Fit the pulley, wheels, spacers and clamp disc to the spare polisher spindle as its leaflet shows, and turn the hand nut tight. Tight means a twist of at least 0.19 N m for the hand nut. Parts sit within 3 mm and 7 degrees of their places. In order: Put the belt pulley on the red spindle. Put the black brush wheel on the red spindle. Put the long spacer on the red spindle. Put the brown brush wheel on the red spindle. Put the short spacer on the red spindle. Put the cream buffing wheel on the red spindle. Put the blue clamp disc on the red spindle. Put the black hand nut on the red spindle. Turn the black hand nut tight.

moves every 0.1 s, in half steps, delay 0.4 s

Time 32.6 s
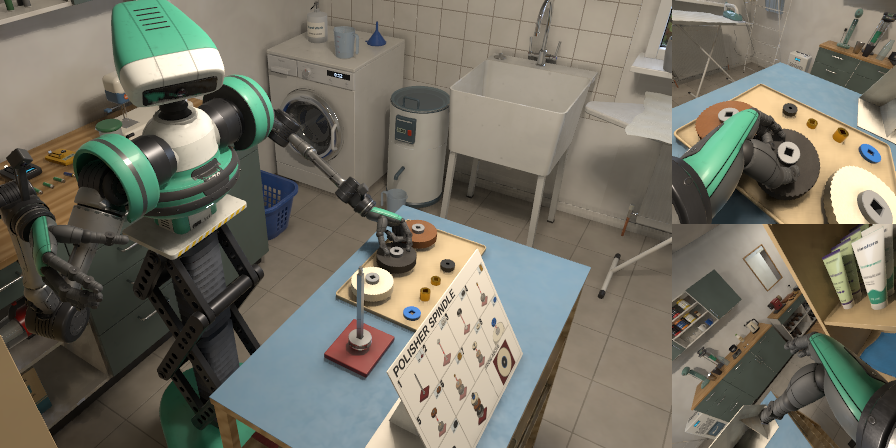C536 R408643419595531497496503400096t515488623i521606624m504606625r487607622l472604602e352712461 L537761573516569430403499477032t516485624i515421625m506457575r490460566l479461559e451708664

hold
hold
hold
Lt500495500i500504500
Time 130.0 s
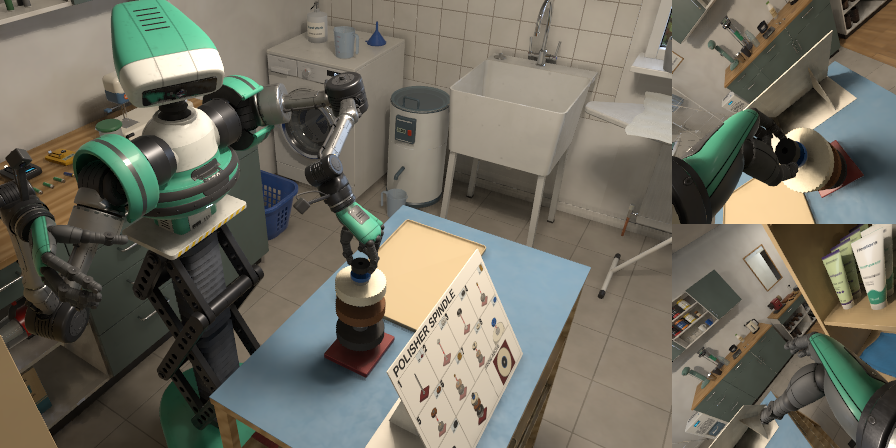C536 R408643419595531497496503400096t515488623i521606624m504606625r487607622l472604602e353712460 L508707491501600500420501559023t515480624i515429625m506455563r490457556l478458551e503650590

Li501511498
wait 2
L504500504500512500500
L504500506500528500500
L504502506500556500500
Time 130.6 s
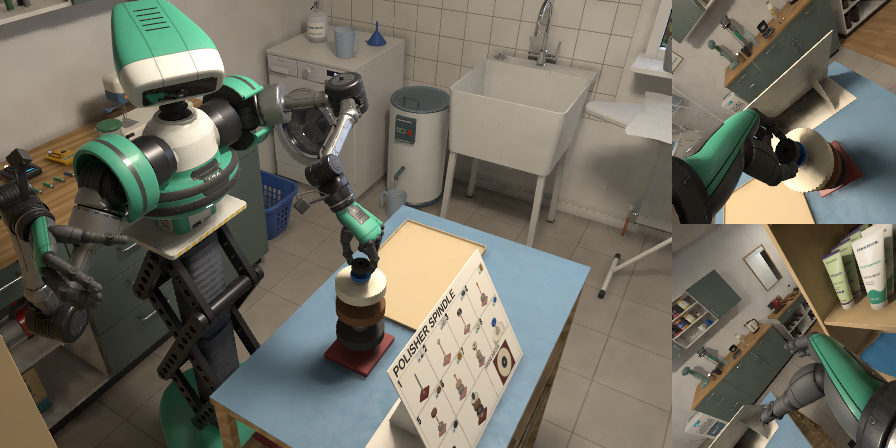C536 R408644419595531497496503400096t515488623i521606624m504606625r487607622l472604602e353712460 L508707491501600500420500559023t515480624i515429625m506455563r490457556l478458551e503650590

L504502504500582502500
L504502506500596502500e511530548
L504500504498594500500
L506500504498562500500
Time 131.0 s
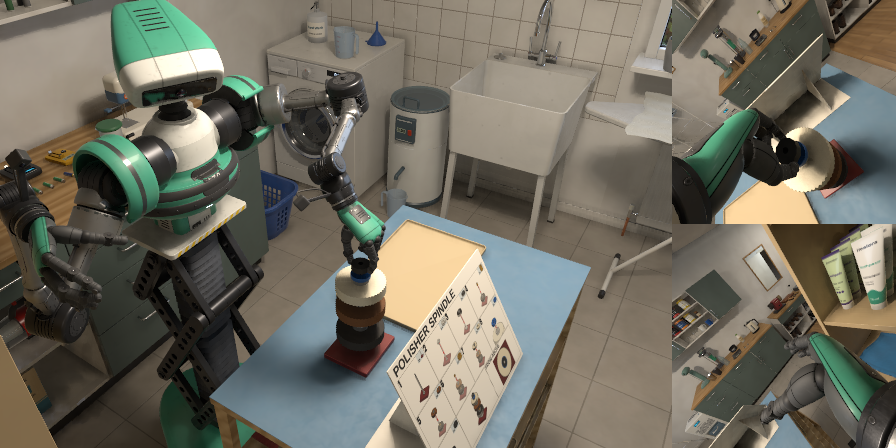C536 R408644419595531497496503400096t515488623i521606624m504606625r487607622l472604602e353712460 L508707491501600500432500573023t517480625i515428625m506455563r490457556l478458551e504652594

L506500502498528500500
hold
Lt496489498i502513498
hold
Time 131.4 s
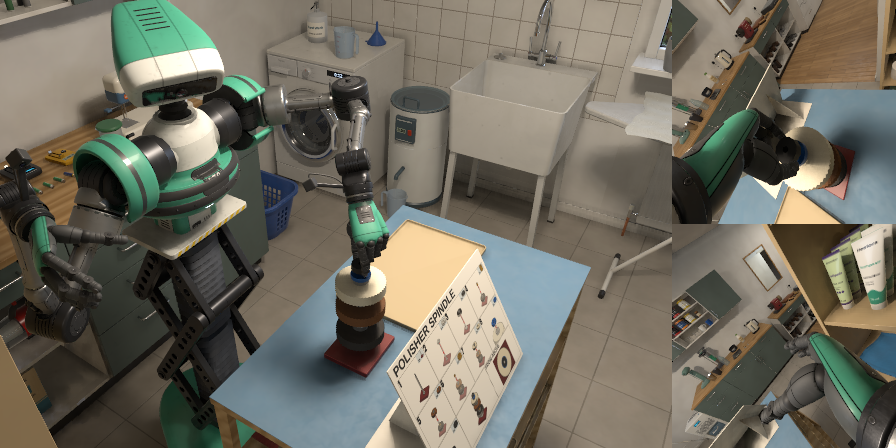C536 R408644419595531497496503400096t515488623i521606624m504606625r487607622l472604602e353712461 L508707491500600500483500599023t517479625i515427625m506455563r490457556l478458551e506657600

L504502502500498500500t498494499i501507499
L504502502500494500500t501500500i499500500
L504502500500486500500t501501500i499499500
L502500500500478500500t500502500i499498500e498486500
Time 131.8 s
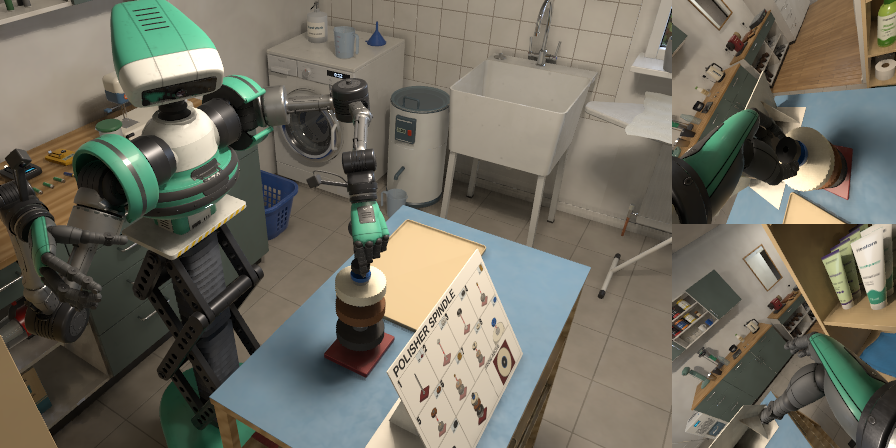C536 R408644419595531497496503400096t515488623i521606624m504606625r487607622l472604602e353712461 L508707491500600499486501599023t517479625i515427626m506455563r490457556l478458551e506658600

L500500500500458500500t500502500i500498500
L498500500500428500500t500503500i500497500
L496498500500406500500t499508500i501493500m500501504r500502503l501502502e489464462
L498498498500398500500t498508500i500492500m500502507r501503504l500501502
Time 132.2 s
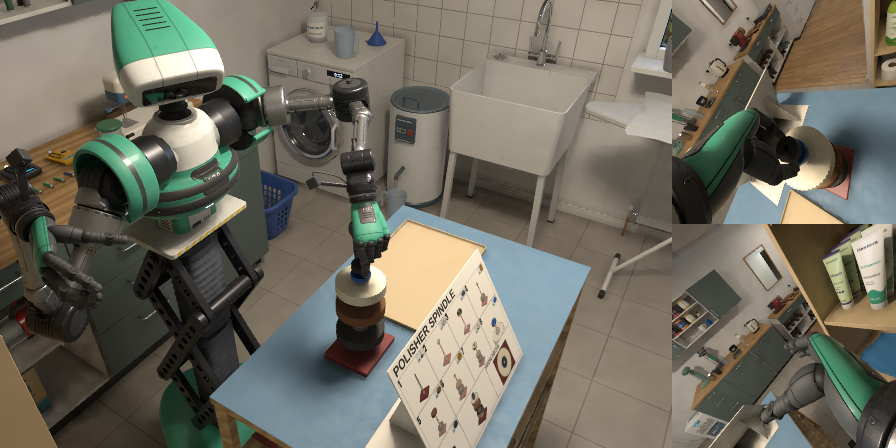C536 R408643419595531497496503400096t515488623i521606624m504606625r487607622l472604602e353712461 L509707491500600499479501598025t518480625i514426626m506455563r490457556l478458551e506657601

L500498498500398500500i500494500m500501509r500502506l500501504
L500498498500398500500l500501503
L500498500502396498500t499501500m500499504r500500503l501502504e470488413
L498500500502396500500r500500502l501502503
